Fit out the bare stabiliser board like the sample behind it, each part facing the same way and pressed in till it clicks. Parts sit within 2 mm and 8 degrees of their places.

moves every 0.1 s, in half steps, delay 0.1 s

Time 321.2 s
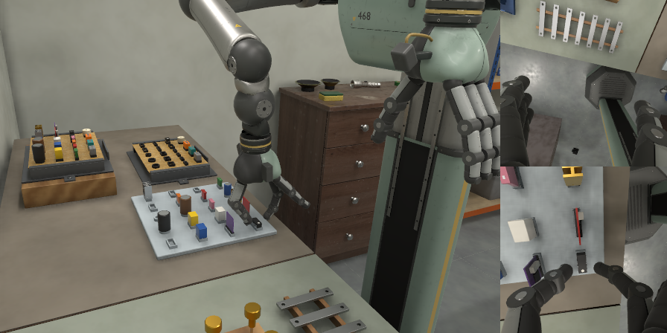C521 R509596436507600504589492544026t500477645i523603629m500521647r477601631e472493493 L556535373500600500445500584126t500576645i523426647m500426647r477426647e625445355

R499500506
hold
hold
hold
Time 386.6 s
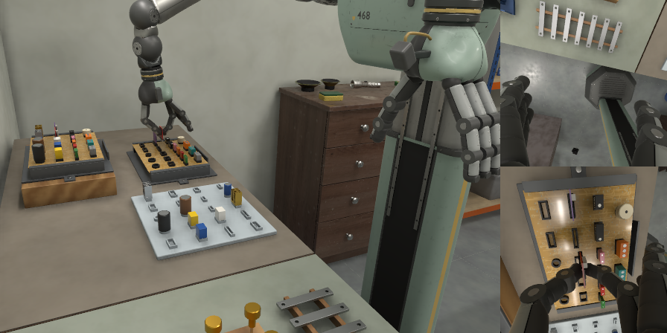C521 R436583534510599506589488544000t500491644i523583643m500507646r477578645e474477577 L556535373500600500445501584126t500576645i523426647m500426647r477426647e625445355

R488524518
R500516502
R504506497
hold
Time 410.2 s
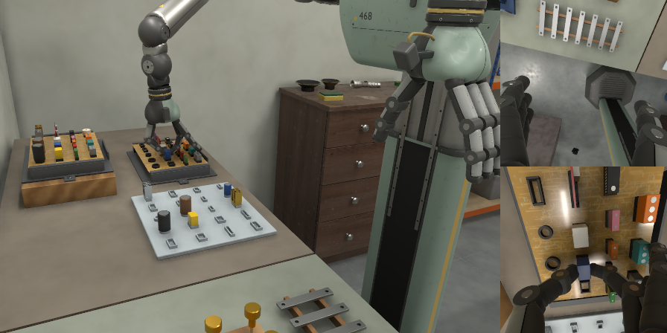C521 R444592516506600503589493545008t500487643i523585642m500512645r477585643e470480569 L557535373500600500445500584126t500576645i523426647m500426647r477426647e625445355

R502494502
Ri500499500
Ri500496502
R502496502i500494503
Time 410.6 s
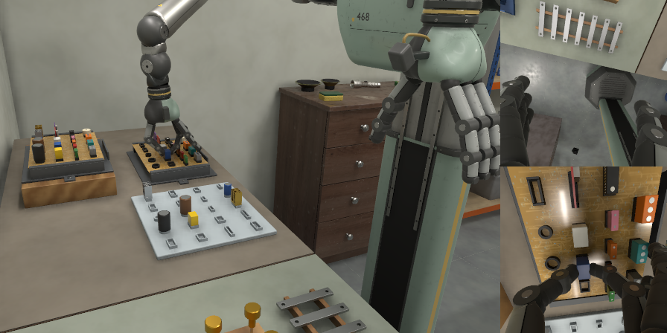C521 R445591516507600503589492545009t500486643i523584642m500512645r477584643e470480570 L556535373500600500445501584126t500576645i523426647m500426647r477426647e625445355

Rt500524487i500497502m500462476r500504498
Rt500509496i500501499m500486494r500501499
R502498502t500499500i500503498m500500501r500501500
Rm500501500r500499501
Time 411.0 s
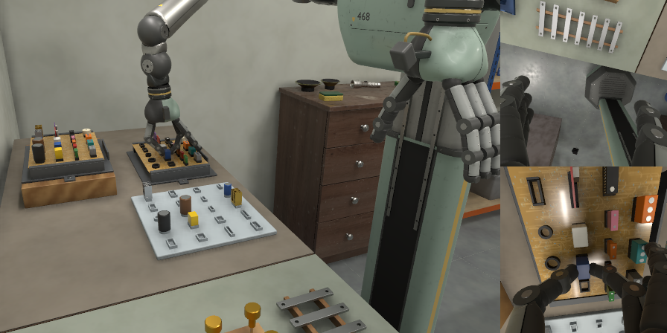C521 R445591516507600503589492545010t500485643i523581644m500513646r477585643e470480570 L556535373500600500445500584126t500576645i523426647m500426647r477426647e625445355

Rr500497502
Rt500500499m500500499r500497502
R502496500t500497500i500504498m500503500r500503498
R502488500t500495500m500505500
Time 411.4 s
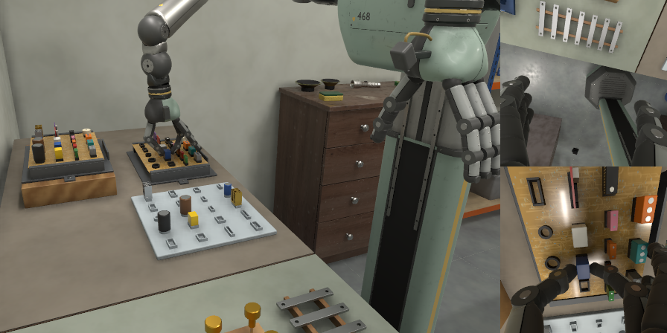C521 R445591516507600503589493545014t500483644i523584642m500515646r477583644e470480570 L556535373500600500445500584126t500576645i523426647m500426647r477426647e625445355

R502476500m500505500
R505460495i500507496r500507495
R510450483t500499501i500511493m500502500r500509494
R518458453t500499501i500512491m500502500r500514490
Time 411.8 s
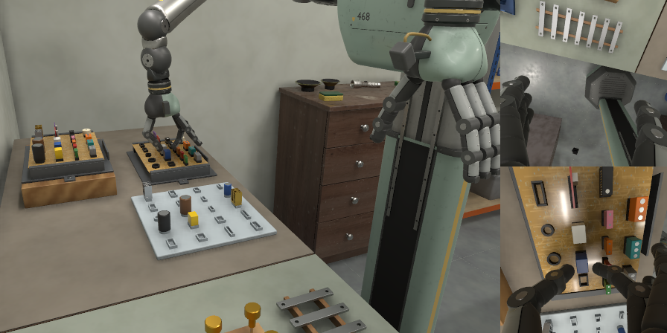C521 R445585515506600503589493545023t500479644i523590639m500519646r477586642e471477571 L556535373500600500445501584126t500576645i523426647m500426647r477426647e625445355

R528470424502500498500i500509493r500512491e474482443
R534482405i500506495r500506495
R537490400r500505496
R539494400i500502498r500505495
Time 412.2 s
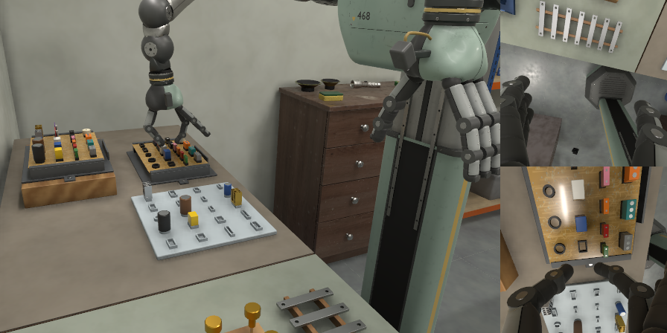C521 R451579499507600504589492544026t500478645i523601630m500521646r477597634e466475558 L556535373500600500445501584126t500576645i523426647m500426647r477426647e625445355

R540496402500500500500
R538500402r500502498
R537504400500500500500e487500401
R535508401r500502498
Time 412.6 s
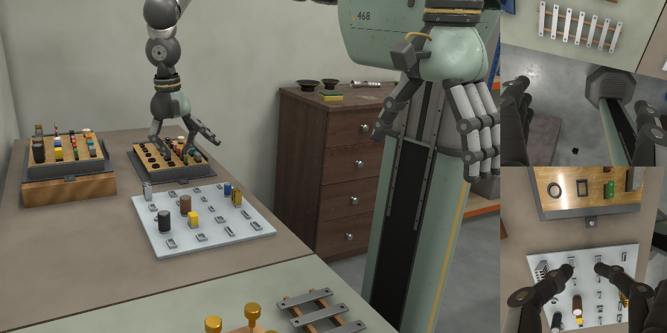C521 R460579477507600504589492544026t500478645i523602629m500521646r477599633e462476538 L556535373500600499445501584126t500576645i523426647m500426647r477426647e625445355

R537510398500500500500r500504496
R537512400
R536514403r500504496
R534518407
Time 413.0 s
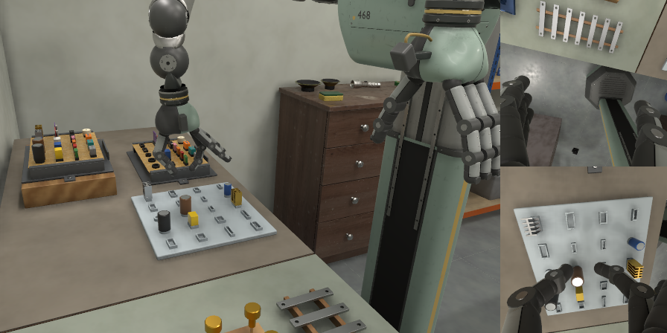C521 R468582455508600504589491544026t500478645i523602629m500521646r477599633e463479517 L556535373500600500445500584126t500576645i523426647m500426647r477426647e625445355

R533522411
R527528428
R519532447
R509530475500500502500r500504496
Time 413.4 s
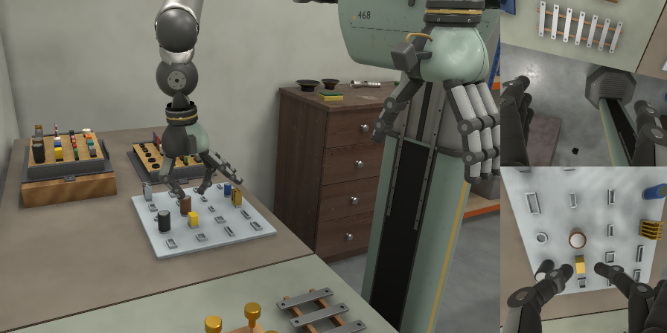C521 R475588437508600504589491544026t500478645i523602629m500521646r477598633e468484501 L556535373500600500445500584126t500576645i523426647m500426647r477426647e625445355

R503526494
R501514504
hold
Rr500506494
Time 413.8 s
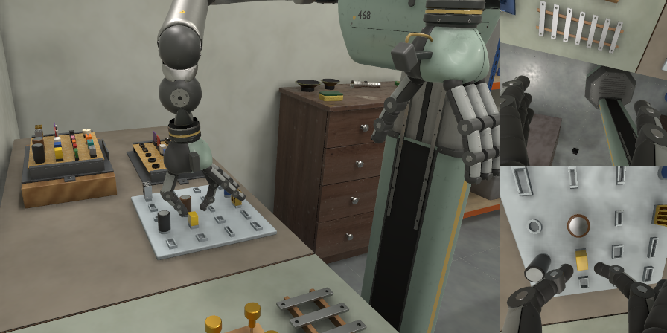C521 R476593435508600505589491544026t500478645i523602629m500521646r477598633e469486499 L556535373500600500445500584126t500576645i523426647m500426647r477426647e625445355

hold
hold
Rr500504496
R499498504
hold
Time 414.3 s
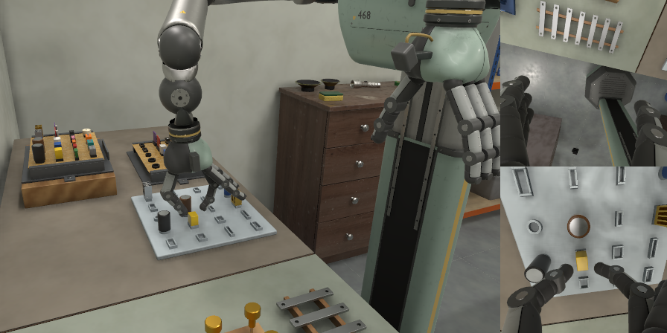C521 R476592435508600505589491544026t500478645i523602629m500521646r477599632e469486499 L556535373500600500445500584126t500576645i523426647m500426647r477426647e625445355

hold
R501500504
Rr500504496
hold
R500502502t500503500m500498500
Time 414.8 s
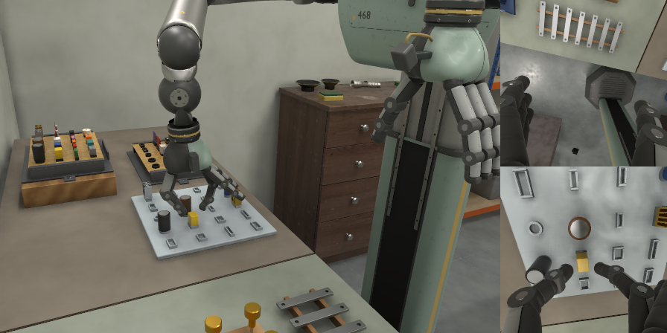C521 R475593435507600505589491544026t500478645i523602629m500521646r477598633e469486499 L556535373500600500445500584126t500576645i523426647m500426647r477426647e625445355

R501510504t500504500m500496500
R501516504t500504500
R500516502t500504500m500496500
R500510502t500504500m500496500
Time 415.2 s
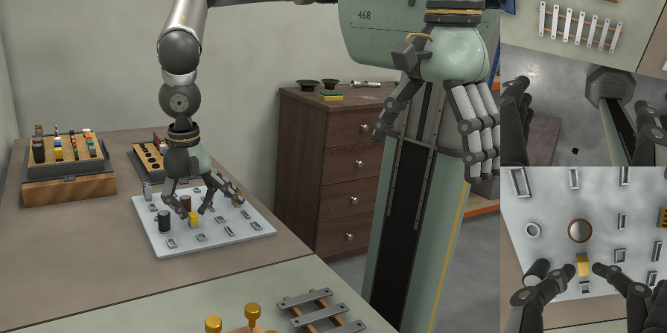C521 R475596435508600505589491544018t500481645i523602629m500517646r477598633e469488498 L556535373500600500445500584126t500576645i523426647m500426647r477426647e625445355

R501504504t500504500m500496500
Rt500504500m500496500
Rt500501500m500499500
Rt500508497i500497502m500487495r500503498
Rt500516492i500494505m500475487r500499500
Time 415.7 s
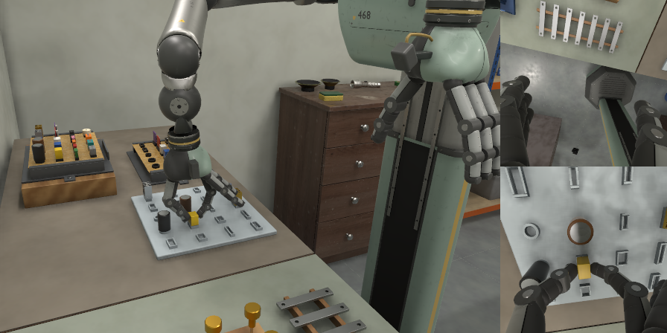C521 R475596436508600505589491544014t500484645i523602629m500515647r477598633e469489498 L556535373500600500445500584126t500576645i523426647m500426647r477426647e625445355

Rt500521489i500494505m500468482r500496503
R502494502t500529483i500494505m500459471r500494505
R502482502t500531481i500494505m500456468r500493505
R501466504t500531481i500493505m500455467r500493505e496478503
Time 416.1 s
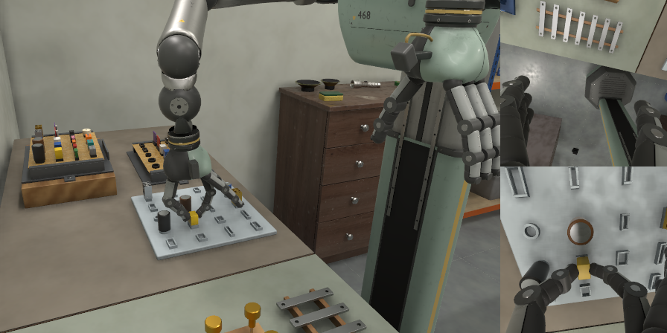C521 R476596436508600505589491544009t500486644i523595635m500513645r477595636e469488499 L556535373500600500445500584126t500576645i523426647m500426647r477426647e625445355

R499450508i500493504m500455466r500494504e493468507
R493444527i500493504r500494504e488464528
R483446557500500498500i500493504r500494503e479462555
R473456586i500493504r500496502
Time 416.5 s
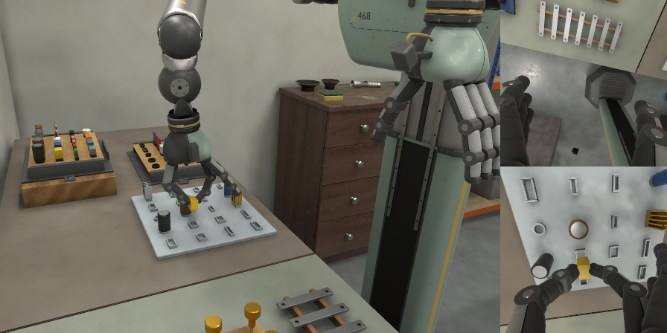C521 R474585439507600504589492544009t500486643i523587640m500513645r477587641e466480506 L556535373500600500445500584126t500576645i523426647m500426647r477426647e625445355

R469468601i500493504r500497501
R466476607i500494503r500496502
R466486609
R465492605i500497501r500495502
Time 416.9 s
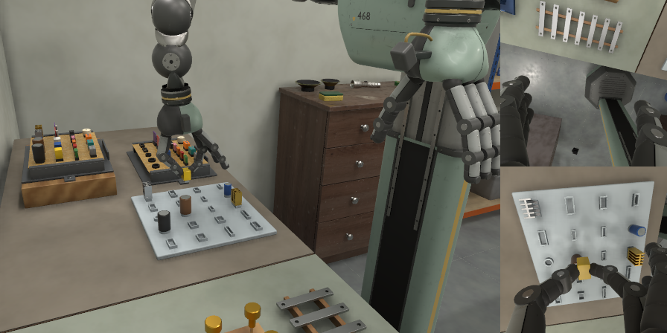C521 R466579460508600504589491544009t500487643i523580644m500513645r477582643e462476528 L556535373500600500445500584126t500576645i523426647m500426647r477426647e625445355

R466496607
R466500607
R466504607e512494589
R465510605e515498585
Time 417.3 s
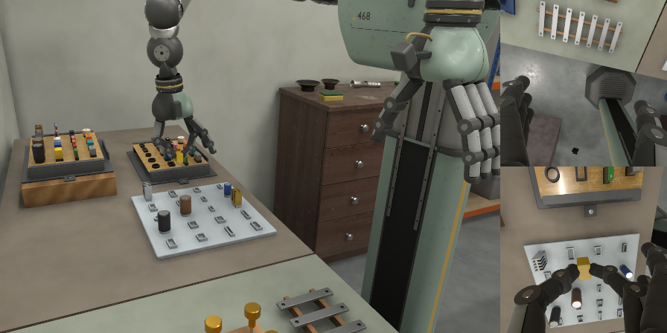C521 R458579483508600505589491544009t500487643i523578645m500513645r477578645e463475549 L556535373500600500445500584126t500576645i523426647m500426647r477426647e625445355

R469514599500500500500e518504576
R473522588e518510558
R479528567e513514539
R485530542e506514517
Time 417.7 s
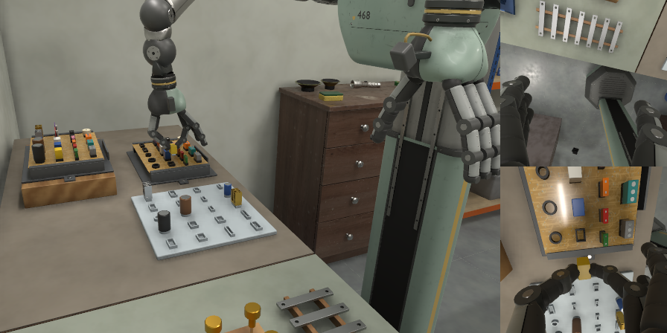C521 R451583503508600505589491544009t500487643i523578645m500513645r477578645e467477563 L556535373500600500445500584126t500576645i523426647m500426647r477426647e625445355

R494526519e500508500
R501518504e497504492
R502506500e496502497
Re498504498
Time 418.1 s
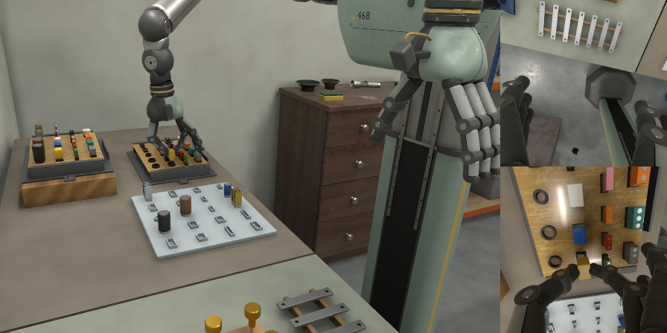C521 R449588507508600505589491544009t500487643i523578645m500513645r477578645e467478563 L556535373500600500445500584126t500576645i523426647m500426647r477426647e625445355

hold
hold
R500502500
R500506498
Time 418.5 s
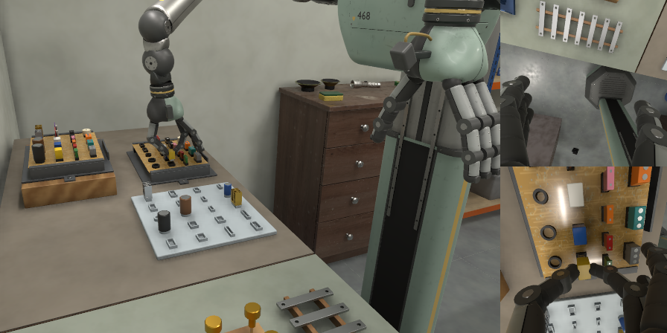C521 R449588507508600505589491544009t500487643i523578645m500513645r477578645e467479563 L556535373500600500445501584126t500576645i523426647m500426647r477426647e625445355

R502508500
R502512502
R500518502
R500526500
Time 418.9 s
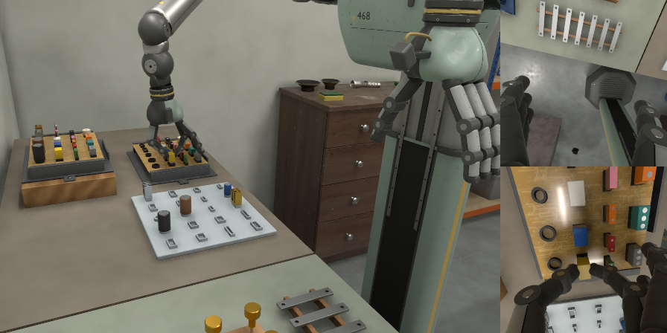C521 R449590506508600505589491544009t500487643i523578645m500513645r477578645e467480562 L556535373500600500445500584126t500576645i523426647m500426647r477426647e625445355

R500532502
R501534504
R501512504500500500500
R503496504
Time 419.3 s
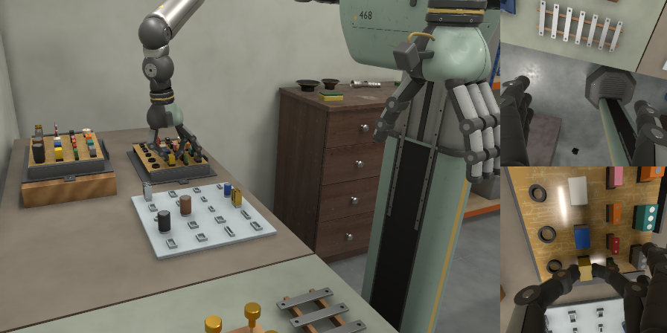C521 R449592506507600505589491544009t500488642i523578645m500514644r477578645e467480561 L557535373500600500445500584126t500576645i523426647m500426647r477426647e625445355

R503494504
hold
hold
hold
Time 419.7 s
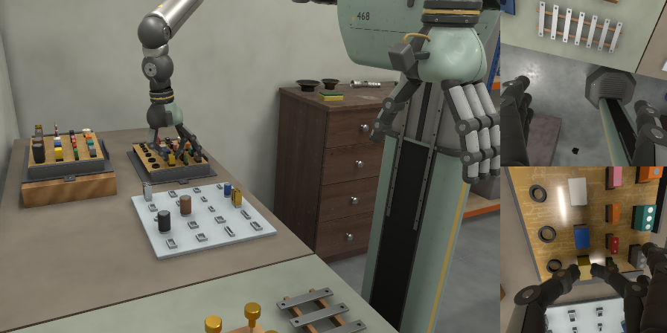C521 R449591506508600505589491544009t500488643i523578645m500514645r477578645e467480562 L556535373500600500445501584126t500576645i523426647m500426647r477426647e625445355

Rt500523487m500463478
R500498502t500509497m500486495
Rt500499500m500500501
Rm500500499
Rm500500499
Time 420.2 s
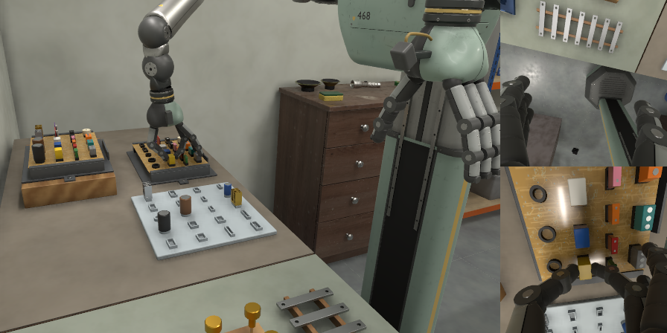C521 R449591506508600505589491544013t500485643i523578645m500516646r477578645e467480562 L556535373500600500445500584126t500576645i523426647m500426647r477426647e625445355

R502496502t500500499m500500499
R502488502t500498500m500502500
R504476499t500493500i500508496m500505500r500508496
R513464488t500491501i500514492m500506501r500514492
R525456477i500514492r500514492
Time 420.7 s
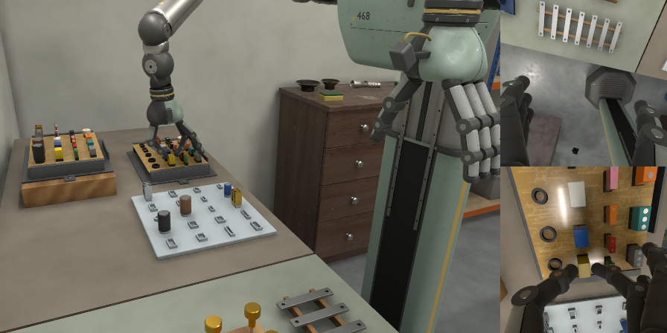C521 R449588506507600505589491544020t500482643i523581643m500519645r477581643e467479563 L556535373500600500445501584126t500576645i523426647m500426647r477426647e625445355

R545460456t500495501i500513492r500513491e491478481
R563468441500500500500i500510493r500510493
R572478430t500499501i500509494r500508494
R575488426i500507495
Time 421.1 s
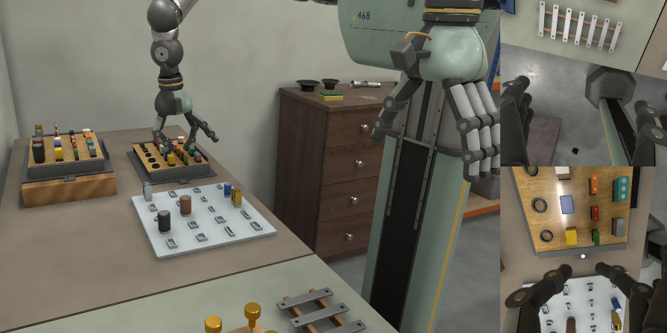C521 R460580496507600504589492544029t500476644i523597634m500522646r477596634e465475557 L556535373500600500445501584126t500576645i523426647m500426647r477426647e625445355

R577494425r500504497
R577500425498500502500r500503498
R575504426i500501499r500503498e487506419
R575508428e492506410
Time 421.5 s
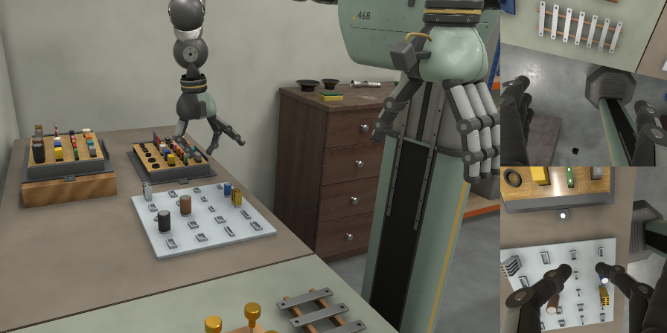C521 R476580479506600504589493544029t500476645i523601631m500522646r477602630e462477541 L556535373500600500445501584126t500576645i523426647m500426647r477426647e625445355

R573514430500500500500 Le496498501
R570520432
R555524444498500502500
R540532465
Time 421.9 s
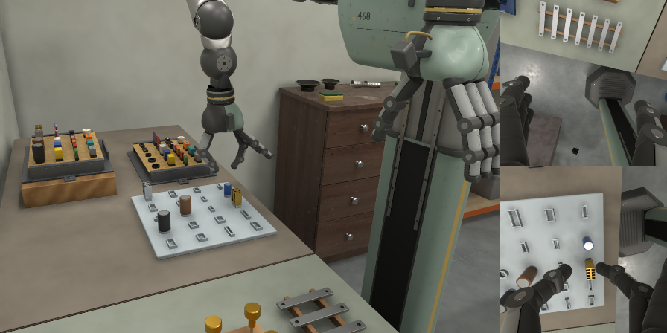C521 R492583464506600503590493544029t500476645i523601631m500523646r477603629e462480522 L556535373500600500445500584126t500576645i523426647m500426647r477426647e625445355

R522528481
R507524495
R503514504
R501504504
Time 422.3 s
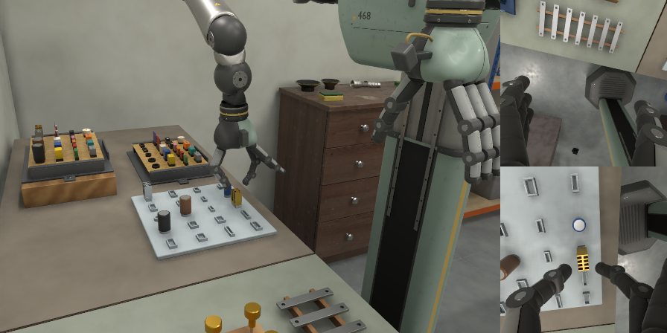C521 R496589460505600503590494544029t500476645i523601631m500523646r477603629e463484518 L556535373500600500445500584126t500576645i523426647m500426647r477426647e625445355

hold
hold
R500508502t500502500m500499500
R498516502t500505500m500496500
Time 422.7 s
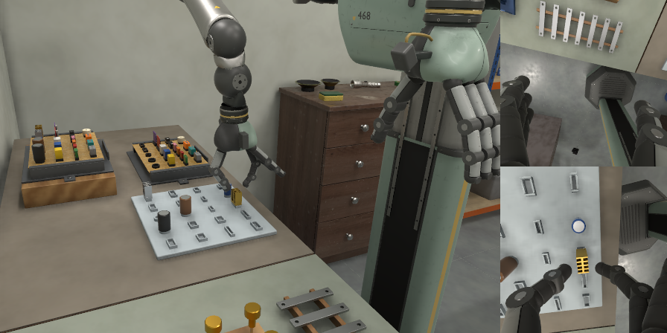C521 R496590460505600503590494544029t500476645i523601631m500522646r477603629e463484518 L556535373500600500445500584126t500576645i523426647m500426647r477426647e625445355

R498518502t500505500
R500514502t500505500m500496500
R502508502t500505500m500496500
Rt500505500m500496500
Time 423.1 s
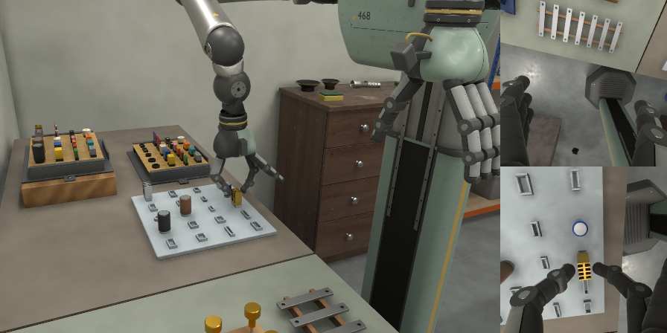C521 R496593460505600503590494544019t500481645i523601631m500518646r477603629e463486518 L556535373500600500445500584126t500576645i523426647m500426647r477426647e625445355

R500500502t500505500m500496500
Rt500505500m500496500
Rt500501500m500499500
Rt500508497i500500499m500487495r500498501
R502498502t500516492i500497502m500475487r500496504
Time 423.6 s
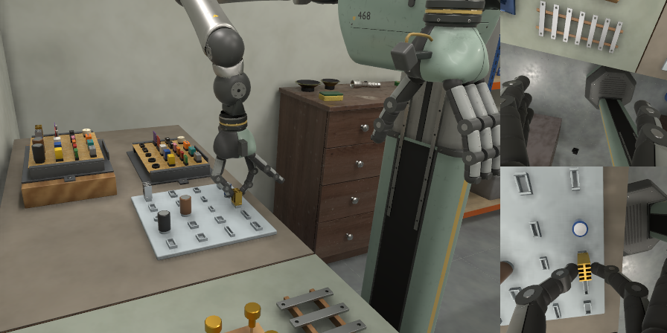C521 R496593460505600503590494544014t500485645i523601631m500516647r477603629e463486518 L556535373500600500445500584126t500576645i523426647m500426647r477426647e625445355

R502488502t500523488i500494505m500466480r500494505
R500476502i500494505m500468481r500494505
R493460509i500495503m500467482r500494505
R485452522i500496503r500494505
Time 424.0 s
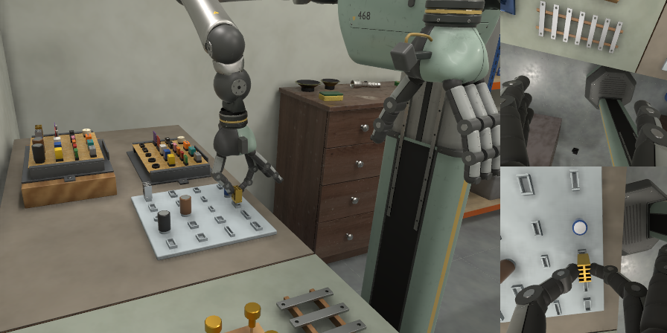C521 R496590460505600503590494544009t500487644i523593637m500513645r477596634e463484519 L556535373500600500445500584126t500576645i523426647m500426647r477426647e625445355

R467450543r500493505
R451452561i500495503
R439460573500500498500i500498501
R434470579r500497502
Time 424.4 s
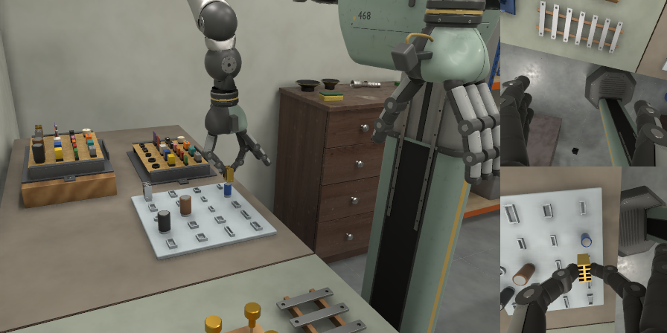C521 R487580470505600503590495544009t500487644i523588641m500513646r477589640e462477535 L556535373500600500445500584126t500576645i523426647m500426647r477426647e625445355

R430480582i500498501r500497502e510478591
R430484582i500496502r500497502
R428488582
R432492582i500496502
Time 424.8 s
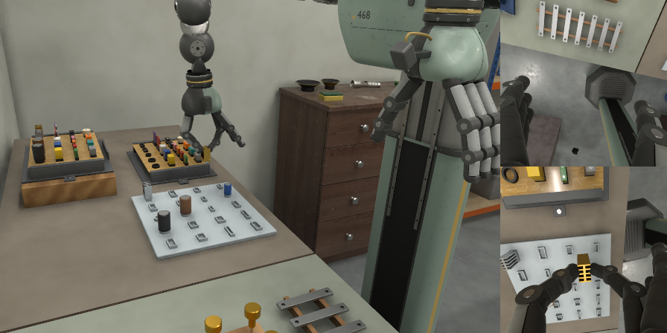C521 R471576488505600503589494544009t500487644i523585642m500513646r477586642e465474555 L556535373500600500445500584126t500576645i523426647m500426647r477426647e625444355

R430494582i500496502
R430496580
R428498582
R428500582i500497501r500501499
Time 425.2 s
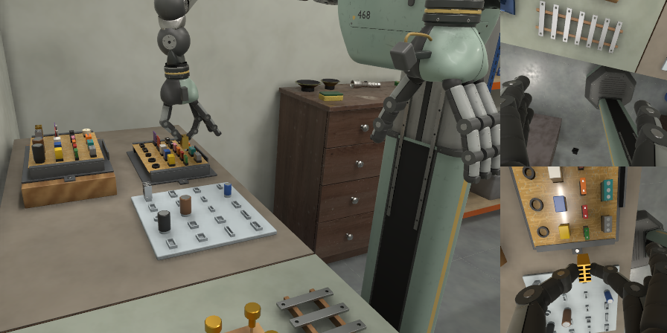C521 R455575505506600504589493544009t500487644i523581644m500513646r477586642e470475569 L556535373500600500445500584126t500576645i523426647m500426647r477426647e625445355

R428504582498500502500e519496534
R428506582e516496528
R430508582i500498501r500498501
R430510582
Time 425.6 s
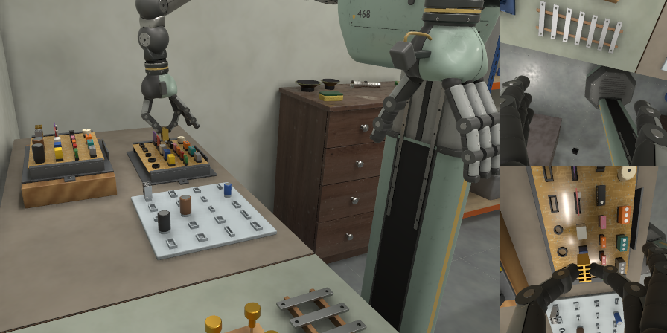C521 R438576522505600503589494544009t500487644i523579645m500513646r477586641e474475577 L556535373500600500445500584126t500576645i523426647m500426647r477426647e625445355

R432512578r500496502
R437518573
R449522559
R463524543r500497501
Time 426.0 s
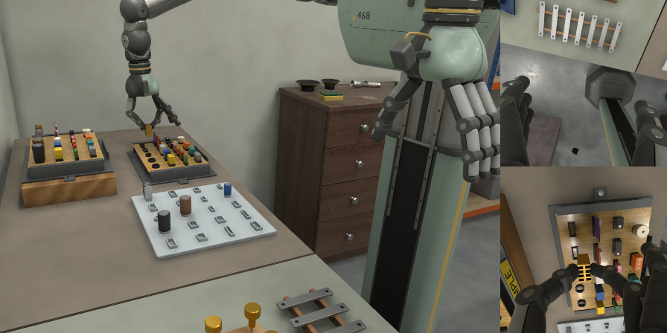C521 R423580539506600503590493544009t500487644i523577645m500513646r477583643e473477576 L556535373500600500445501584126t500576645i523426647m500426647r477426647e625445355

R481522523
R495520509
R502510500m500467481r500497501
R502502500500500502500
